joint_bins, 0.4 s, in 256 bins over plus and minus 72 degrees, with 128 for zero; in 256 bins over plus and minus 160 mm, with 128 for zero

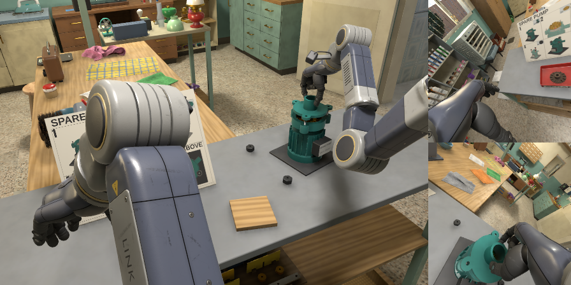R joints 22 39 37 95 -10 -91 -23, 431 -546 213, 0 0 -100, 78 -62 0, 23, tips 15 21 124, 16 72 125, 6 45 62, -11 43 56, -22 42 51. L joints 50 66 -56 107 47 -99 35, 513 239 329, 0 0 -100, -100 -3 0, 96, tips 15 12 123, 21 -106 124, 4 -106 125, -13 -107 122, -28 -104 102. Torso joints 662. Base. Camera 224 432 667, 42 -73 -53, -88 -47 -4

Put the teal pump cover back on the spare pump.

128 126 129 127 129 131 128 21 128 128 128 128 128 128 128 128 128 128 128 128 128 128 128 128 128 128 128 128 128 128 255 128 128 128 128 128 128 128 128 128 128 128 128 128 128 128 128 128 128 128
